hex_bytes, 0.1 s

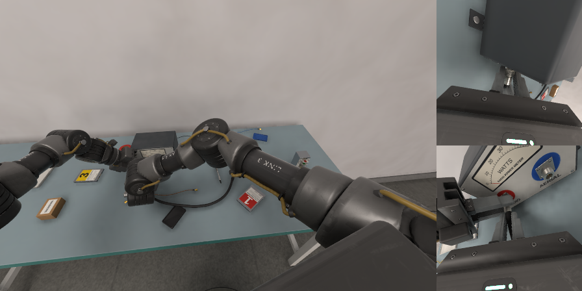R -314 565 440, -37 51 78, 86 50 9, 11. L -321 565 477, 56 77 32, 79 -61 10, 19. Base. Head -22 43. Camera 617, 0 68 73, 100 0 0

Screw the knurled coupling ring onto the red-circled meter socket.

800800800800800800FFF7FE802804976803862EAF800800800800800
